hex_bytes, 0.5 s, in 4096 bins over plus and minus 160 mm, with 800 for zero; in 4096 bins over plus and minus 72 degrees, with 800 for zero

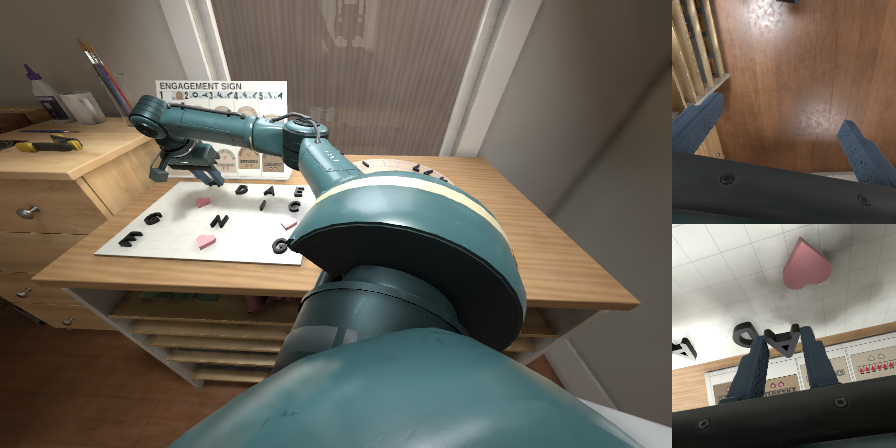R -344 311 559, 5 90 44, -99 1 10, 31. L -386 60 -143, 0 100 0, -31 0 -95, 110. Base. Head -72 40. Camera 1195, 0 64 76, 100 0 0

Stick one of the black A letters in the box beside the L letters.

51E13B97483C7FD88FFD5800800800800800800000800800800800800
